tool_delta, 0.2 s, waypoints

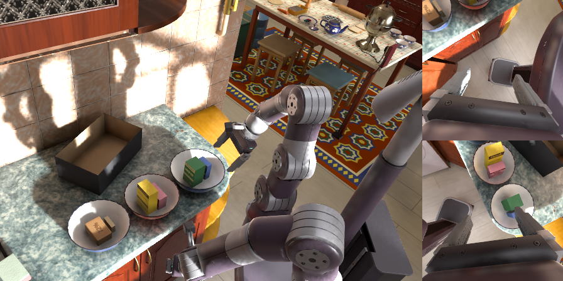R 181 875 900, -43 90 -3, -47 -20 86, 94. L 82 898 489, 2 90 43, 100 -3 0, 94. Camera 2003, 10 66 74, 99 -15 0

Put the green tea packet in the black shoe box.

R496498508500500500500 L497499508
